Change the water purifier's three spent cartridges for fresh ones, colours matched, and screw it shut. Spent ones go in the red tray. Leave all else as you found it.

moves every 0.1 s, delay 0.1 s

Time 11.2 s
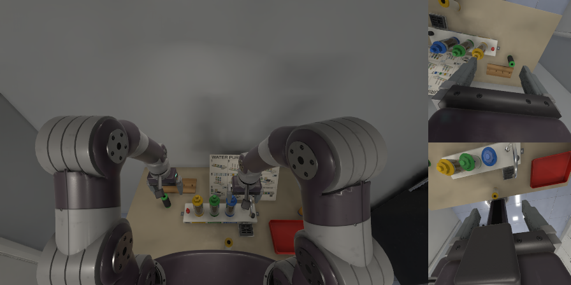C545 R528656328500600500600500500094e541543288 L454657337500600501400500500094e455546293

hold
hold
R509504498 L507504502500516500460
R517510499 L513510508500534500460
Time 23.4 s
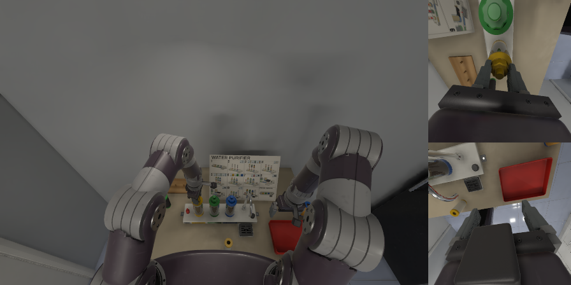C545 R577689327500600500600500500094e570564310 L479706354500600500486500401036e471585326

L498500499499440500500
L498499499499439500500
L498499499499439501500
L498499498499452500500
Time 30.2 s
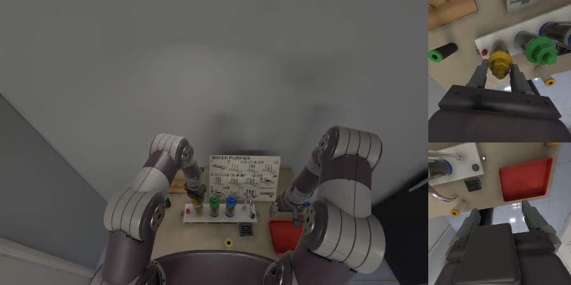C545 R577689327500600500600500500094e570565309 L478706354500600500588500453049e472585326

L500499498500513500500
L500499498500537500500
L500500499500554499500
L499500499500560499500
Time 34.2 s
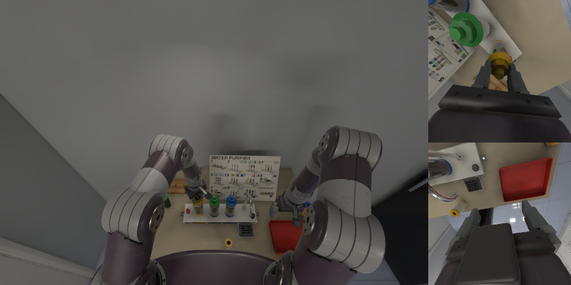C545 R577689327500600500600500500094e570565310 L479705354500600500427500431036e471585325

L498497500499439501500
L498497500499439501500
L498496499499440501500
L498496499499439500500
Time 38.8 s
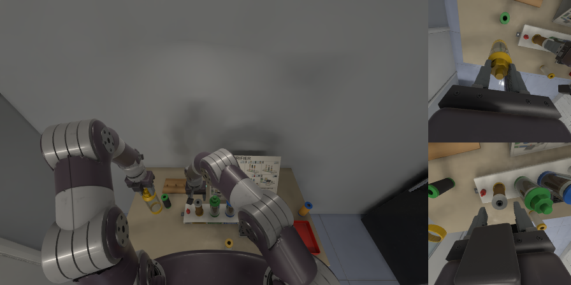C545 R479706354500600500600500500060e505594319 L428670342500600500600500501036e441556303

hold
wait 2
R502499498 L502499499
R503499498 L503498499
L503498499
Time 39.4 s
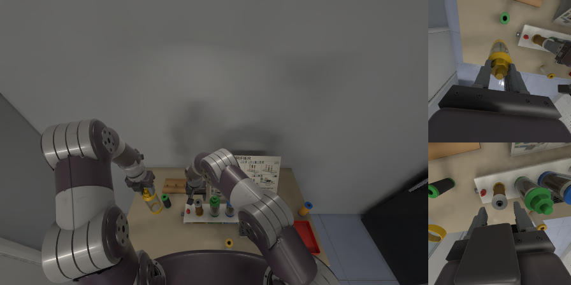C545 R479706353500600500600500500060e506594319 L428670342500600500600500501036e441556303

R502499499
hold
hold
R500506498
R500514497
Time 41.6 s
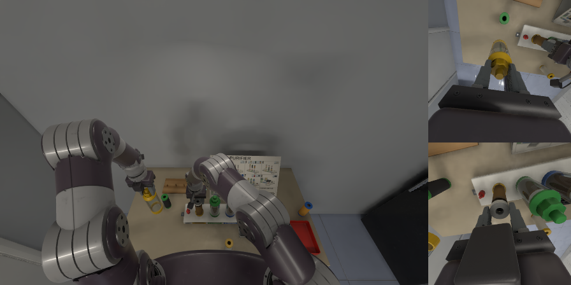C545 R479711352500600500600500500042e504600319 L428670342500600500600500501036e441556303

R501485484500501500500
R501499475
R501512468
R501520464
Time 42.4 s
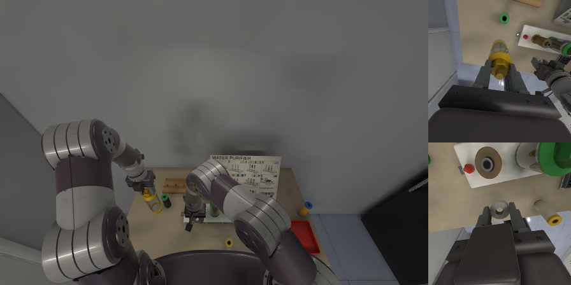C545 R479720330500600500600500500042e499598312 L428670342500600500600500501036e441556303

R501540488
R501539495
R501539498
R501537499
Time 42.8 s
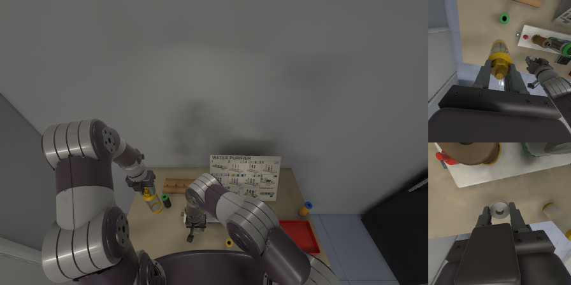C545 R480740326501600500600499499042e496617311 L428670342500600500600500501036e441556303

R501531499
R501524499
R501517500
R501512500
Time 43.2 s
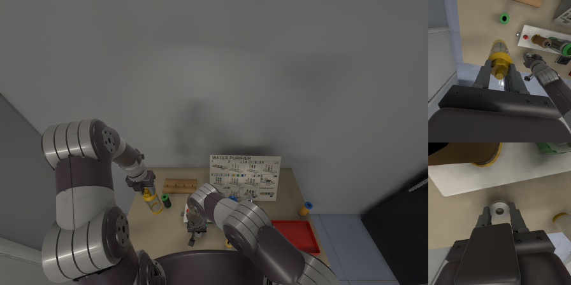C545 R480751326500600500600500499042e496627311 L428670342500600500600500501036e441556303

R501506500
R501501499500499500500
hold
hold
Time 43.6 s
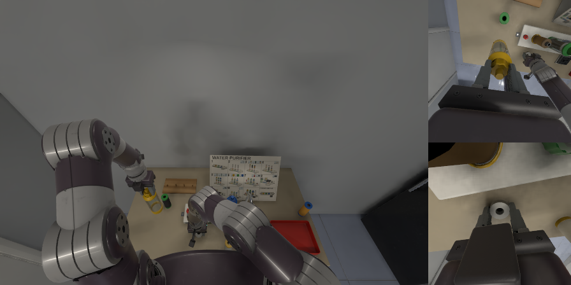C545 R480753326500600500600500500042e496630311 L428670342500600500600500501036e441556303

R501500499500500500517
hold
hold
hold
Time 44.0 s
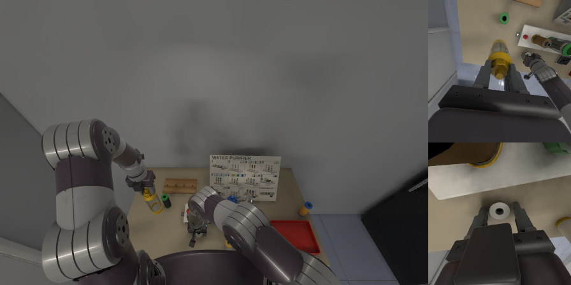C545 R480753326500600500600500500059e496630311 L428670342500600500600500501036e441556303

R501497499
R501489499
R500480500
R500470503
R501462507
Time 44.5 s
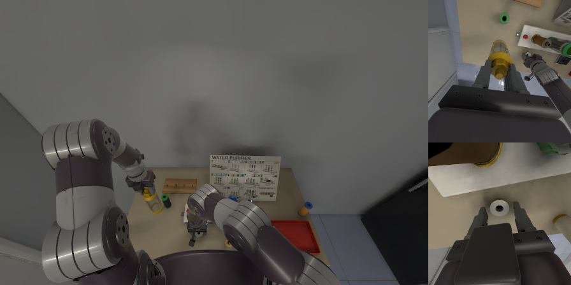C545 R480749326500600500600500500059e496626311 L428670342500600500600500501036e441556303

R501459514500501500500
R500459521
R500459526
R501458529
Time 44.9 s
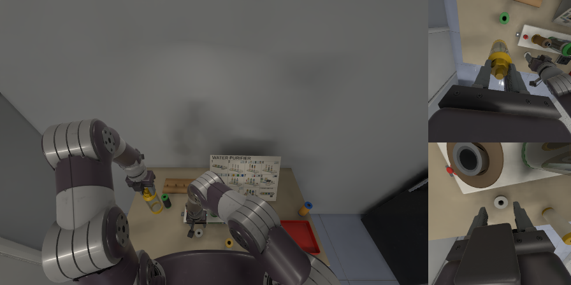C545 R479733332500600500600500500059e498611314 L428670342500600500600500501036e441556304

R501459528
R500460528
R501466524
R501474520
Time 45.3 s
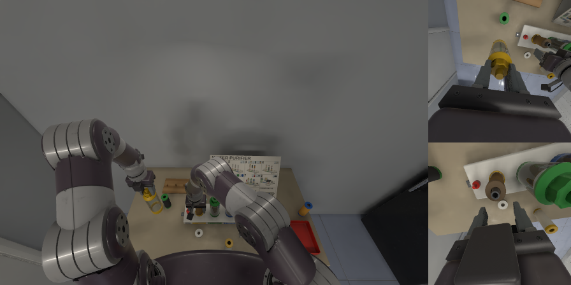C545 R479716344499600500600501500059e503599317 L428670342500600500600500501036e441556303

R501488516
R501502513
R501516507
R501525502
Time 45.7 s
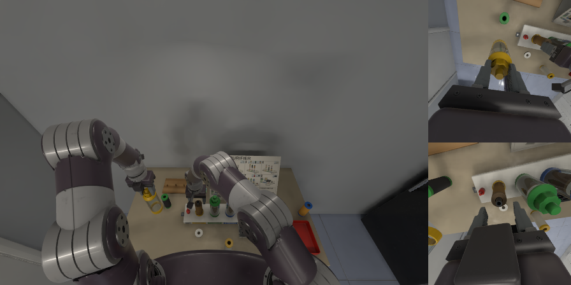C545 R479710352500600500600500500059e505597319 L428670342500600500600500501036e441556303

R501530499
R501529499
R501523498
R501516498
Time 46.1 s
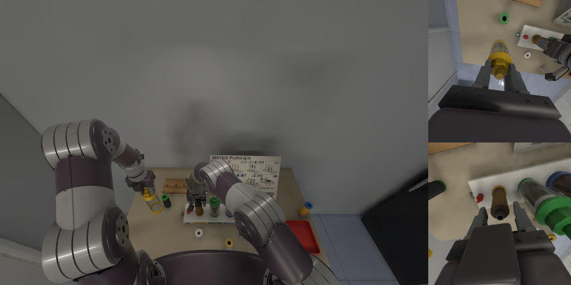C545 R479722353500600499600500500059e504608321 L428670342500600500600500501036e441556303

R501508499
hold
hold
hold
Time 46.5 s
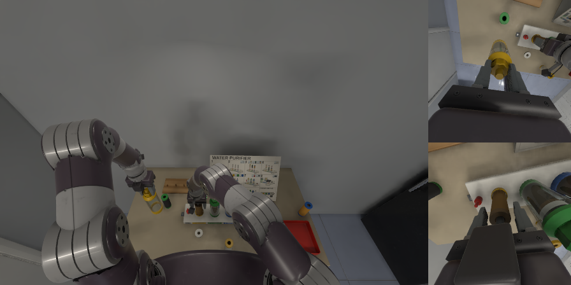C545 R479727353500600500600500500059e504613321 L428670342500600500600500501036e441556303

R501499499500499500460
R501499499500499500460
R501499499500500500460
hold
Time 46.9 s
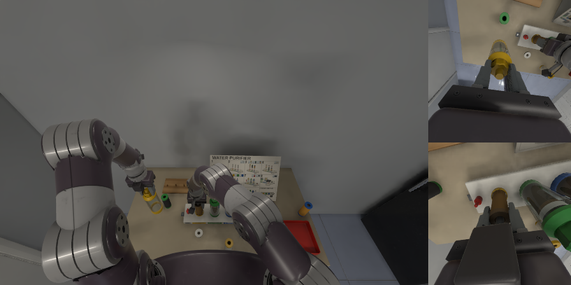C545 R479727353500600500600500500039e504613321 L428670342500600500600500501036e441556303

R501493499
R501484499
R501472499
R501462498
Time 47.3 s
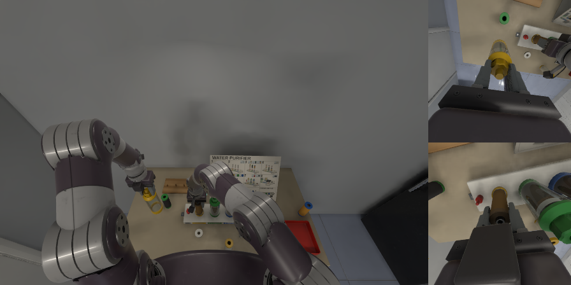C545 R479722352500600500600500500039e504610320 L428670342500600500600500501036e441556303

R501455499
R501453499
R501453499
R501454499
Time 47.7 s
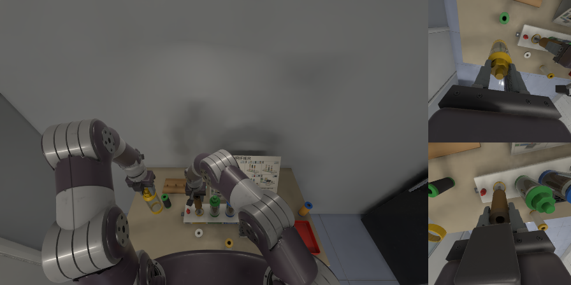C545 R479704353500600500600500500039e505594318 L428670342500600500600500501036e441556303

R503458498
R506464496
R512473491500498500500
R519485485500496500500
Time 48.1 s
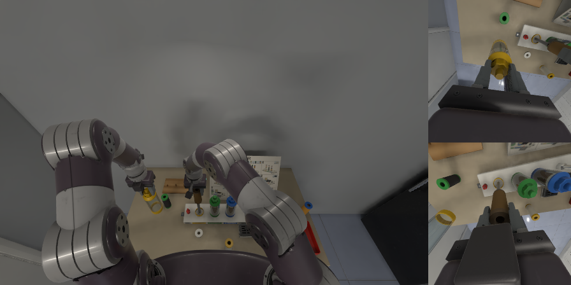C545 R480687352500600500600500501039e509581314 L428670342500600500600500501036e441556303

R528495479500495499500
R535500475499494499500
R540503471499494500500
R544505468500494500500e517485497 Le500500499
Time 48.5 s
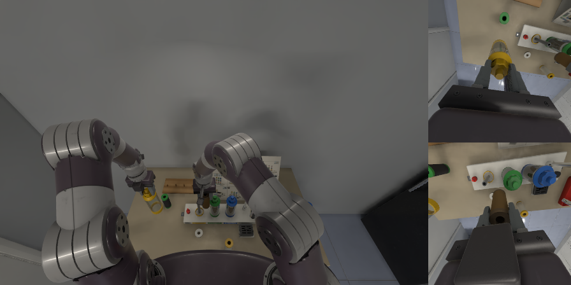C545 R492686343500600500600500509039e514572311 L428670342500600500600500501036e441556303

R546506466500494500500
R545505467499495499500
R545505467499496499500
R545505467500497499500
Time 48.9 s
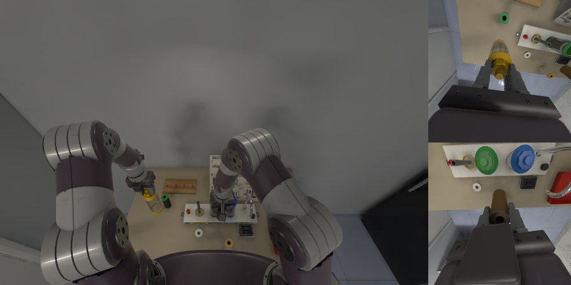C545 R511689330500600500599500516039e522567309 L428671342500600500600500501036e441557303

R547506469500499500500
R549506474500503500500e530501502
R552506483499506500500e538504498 Le500499502
R554506491499509500500e544506496 Le499498504
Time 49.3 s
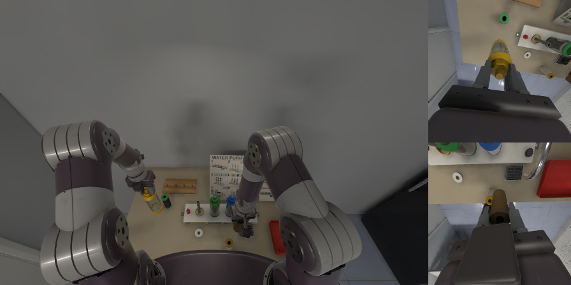C545 R532691319500600501599500515039e533565310 L428670343500600500600500501036e441556303

R554505501499512500500e546506499
R553505510500513500500e545507498 Le500501501
R553504516500511500500e543508492 Le500500501
R553503518500510500500
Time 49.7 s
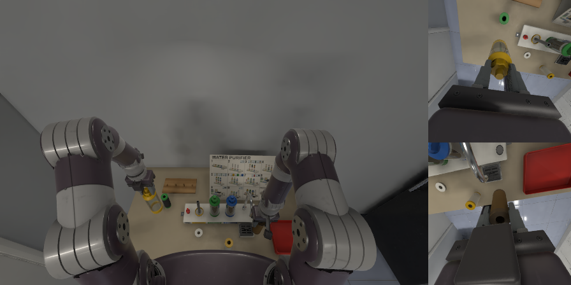C545 R554695320500600500600500499039e552568312 L428669343500600500600500501036e441555304

R552503518501508500500
R553507515501506499500
R549513514
R544522514500500499500
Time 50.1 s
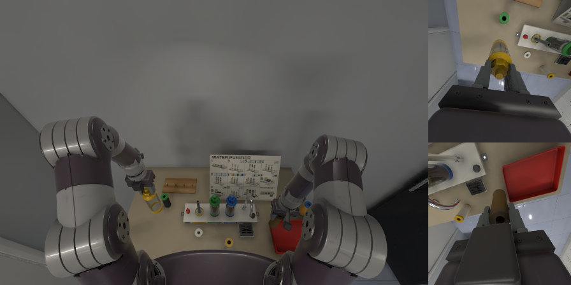C545 R576697327499600500599501489039e568572311 L428669343500600500600500501036e441555304

R536530511500496499500
R524536507500493499500
R513533503501493499500
R505524501501494499500
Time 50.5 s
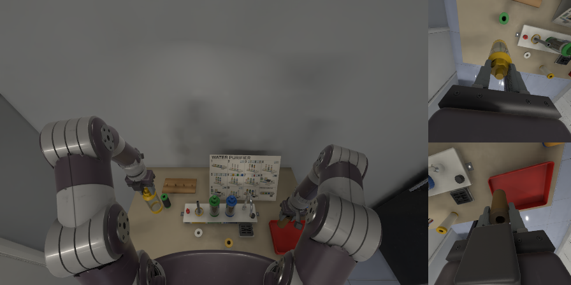C545 R588711331499600499600501496039e580584314 L428669342500600500600500501036e440555304

R501514500501496499500
hold
R499501499
hold
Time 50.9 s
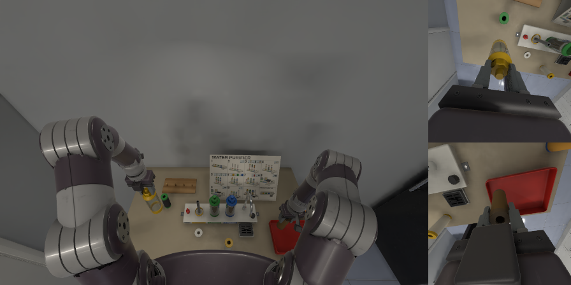C545 R589716332500600500600500500039e582591317 L428669342500600500600500501036e440555304

hold
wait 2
R499499500
hold
hold
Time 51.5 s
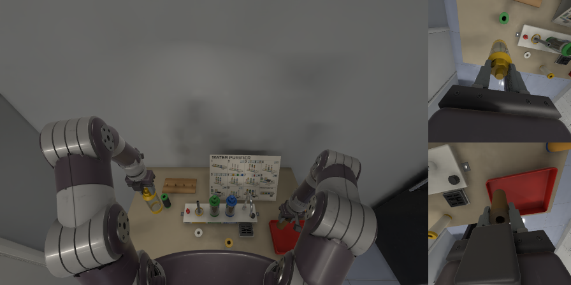C545 R589716332500600500600500500039e582591317 L428669342500600500600500501036e440555304

hold
R500508499
R500517499
R500524500
R500527501
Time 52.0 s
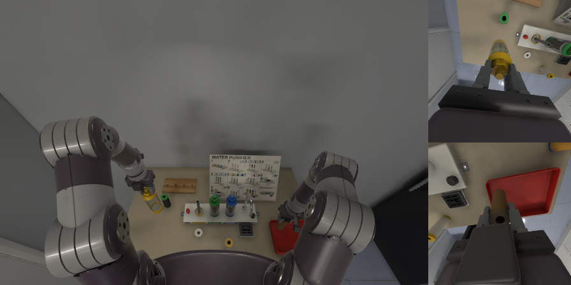C545 R589720332500600500600500500039e582595318 L428669342500600500600500501036e440555304

R499522500
R499515499
R500511499
R500509498
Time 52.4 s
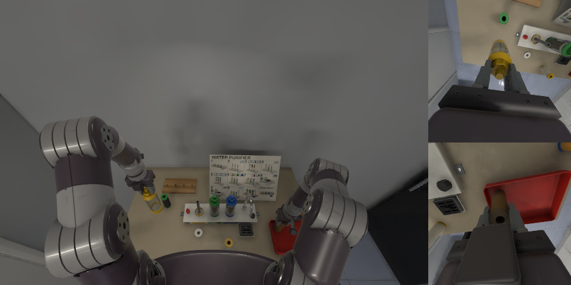C545 R589730332500600500600500500039e583604320 L428669342500600500600500501036e440555304

hold
hold
R500499500
hold
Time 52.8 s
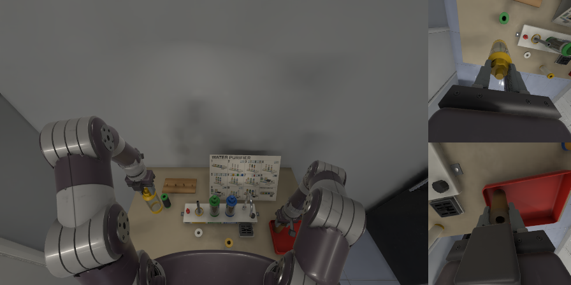C545 R589732332500600500600500500039e583607320 L428669342500600500600500501036e440555304

R499499499500500500517
hold
R500499499
hold
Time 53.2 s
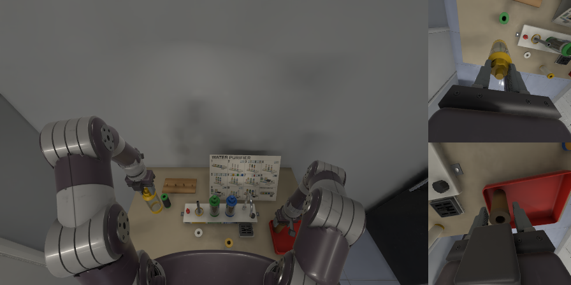C545 R589732332500600500600500500056e583607320 L428669342500600500600500501036e440555304

R500498499
R500489499
R500479499
R499471498
R499466497500501500500
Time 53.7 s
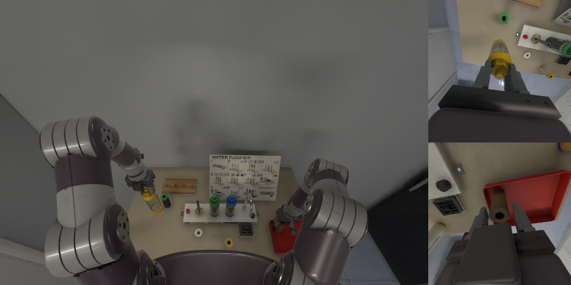C545 R589728332500600500600500500056e583603319 L428669342500600500600500501036e440555304

R500468491500504500500
R500475483500508500512
R499486475499513500500
R498495469499516501500
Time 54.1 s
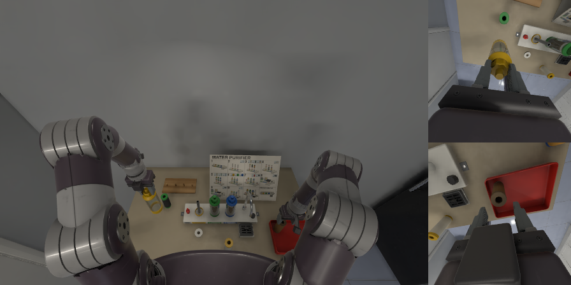C545 R589715329500600501600500495068e582590315 L428669342500600500600500501036e441555304

R492500468500517501500
R484501470500516500500
R474501479500510500500e486501496 Le500500501
R466501487500504500500
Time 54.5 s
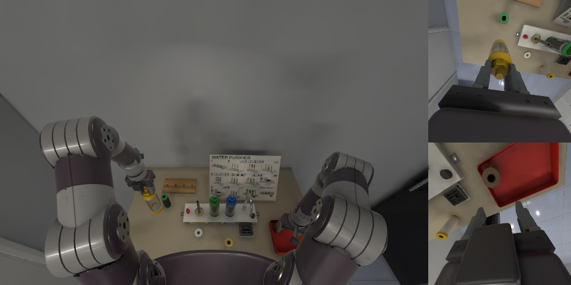C545 R586715316500600500596500471068e583588311 L428669342500600500600500501036e440555304

R457502493500499500500
R450502495500496500500
R447502496500493501500
R447502495500491501500
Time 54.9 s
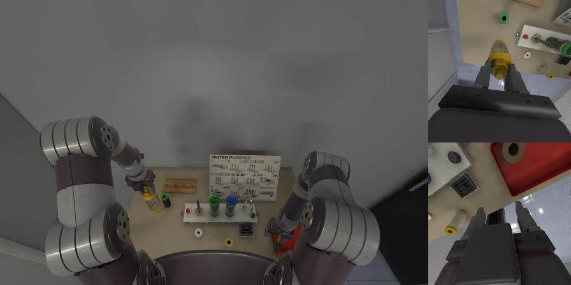C545 R569716313501600500595499470068e569589315 L428669343500600500600500501036e440555304

R447502495500489501500
R446502495500488501500
R447502496500488502500
R447503496500489502500
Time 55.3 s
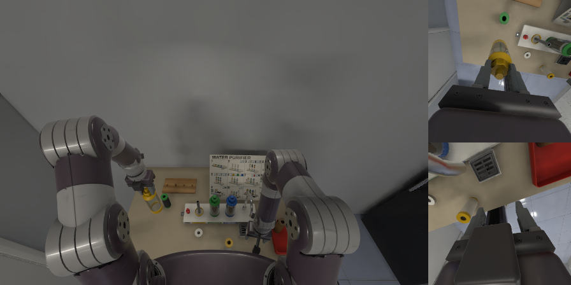C545 R546717311502600500599498484068e545591318 L428669342500600500600500501036e441555304

R451503497500490502500
R457502497500492501500
R469501498500495501500
R480500498500497501500
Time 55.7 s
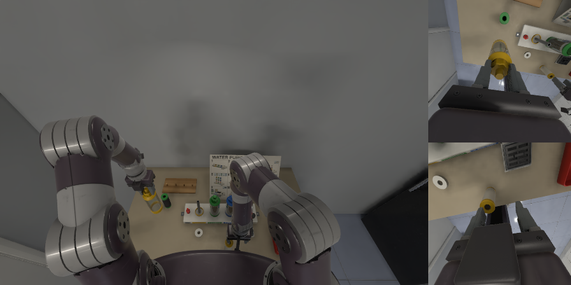C545 R525718309501600500600499497068e523592313 L428669342500600500600500501036e441555304

R491500500500498502500
R498500500
hold
hold
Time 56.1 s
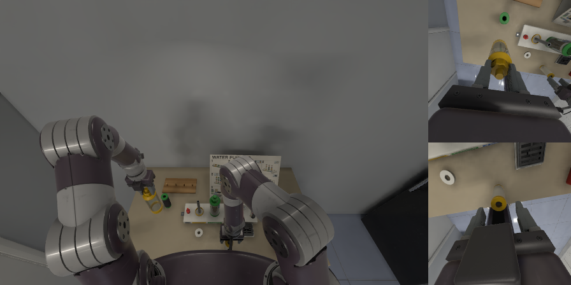C545 R520718309500600500600500500068e519592311 L428669343500600500600500501036e441555304

hold
hold
R500509499
R499520499
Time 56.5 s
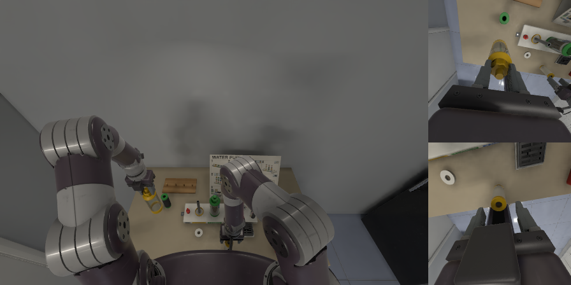C545 R520718309500600500600500500068e519592311 L428669342500600500600500501036e441555304

R499527498
R499528499
R500524499
R500517498
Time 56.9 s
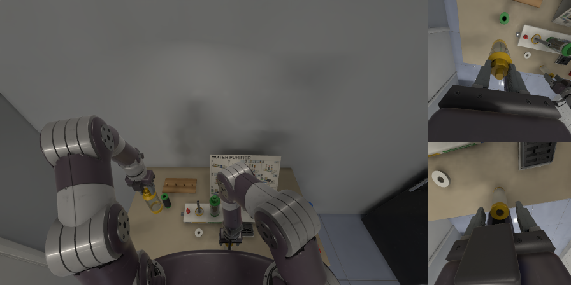C545 R519729309500600500600500500068e517603313 L428669342500600500600500501036e441555304

R500509498
hold
hold
hold
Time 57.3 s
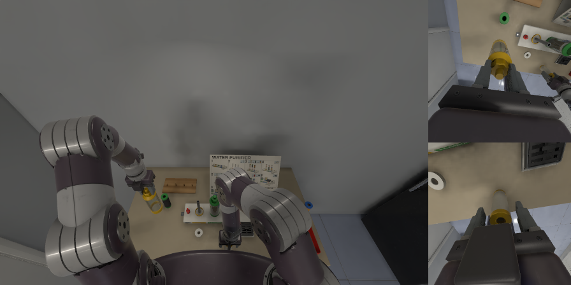C545 R519734309500600500600500500068e516608314 L428669342500600500600500501036e441555304

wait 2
R502499499
hold
R501500499
hold
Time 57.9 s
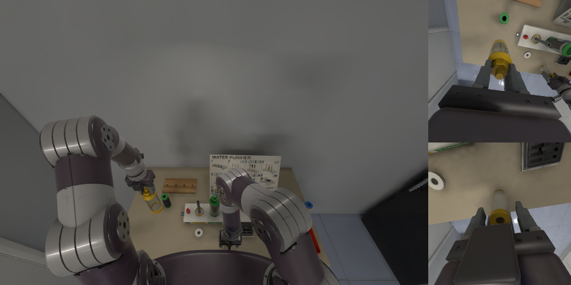C545 R519734309500600500600500500068e516607314 L428669342500600500600500501036e441555304

hold
R501499499500500500460
R501499499500500500460
R501499499500500500460
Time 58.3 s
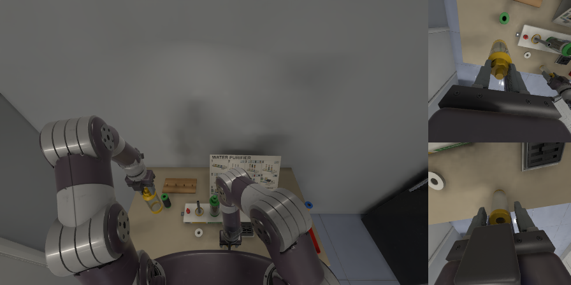C545 R519734309500600500600500500047e516608314 L428669342500600500600500501036e441555304

R501499499500500500462
R501498500
R501490500
R500480499
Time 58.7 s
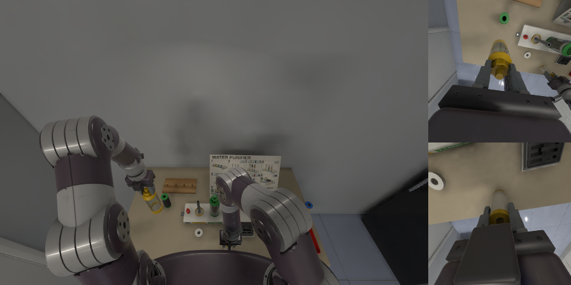C545 R519732309500600500600500500038e517606314 L428669342500600500600500501036e441555304

R499469500
R498461503
R494458508
R488459514500499500500
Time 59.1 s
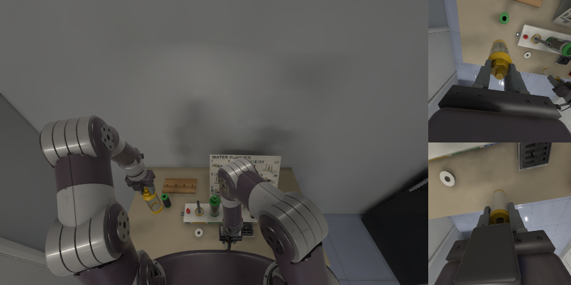C545 R518719310500600500600500500038e517595312 L428669342500600500600500501036e441555304

R482462522e496464498 Le500500501
R477466528e491470506 Le500500500
R474471532e488475509 Le500500499
R472472533
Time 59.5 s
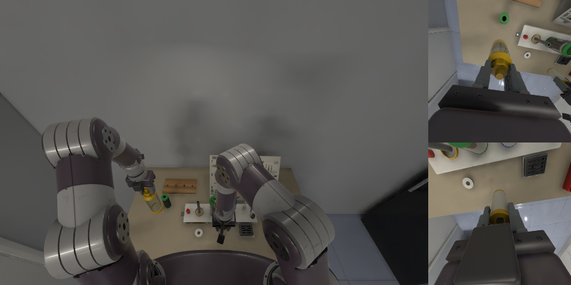C545 R509705320500600500600500501038e516581311 L428670343500600500600500501036e441556304

R472472533
R472472533
R473472533
R473473533
